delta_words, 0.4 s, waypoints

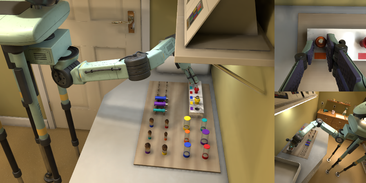R 286 797 1247, 48 87 -8, -14 -1 -99, 23. Base. Camera 868, -2 57 82, 100 3 0

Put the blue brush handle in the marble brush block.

R left 6 up 4 tipaway 0 open 12 B500500500
